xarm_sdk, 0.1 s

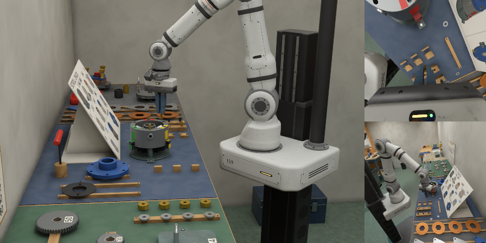R 253 -313 101, 0 0 -100, 40 -92 0, 6. Base. Camera 1477 1013 611, -68 -67 -29, -71 71 1
arm.set_servo_cartesian([253.2, -312.5, 101.3, 179.9, 0.4, 23.4])
arm.set_gripper_position(49)
base.move(0.0, 0.0, 0.0)

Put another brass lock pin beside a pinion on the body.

arm.set_servo_cartesian([305.2, -296.4, 135.8, 180.1, -0.1, 18.4])
arm.set_gripper_position(2)
base.move(-0.1, 0.0, 0.0)
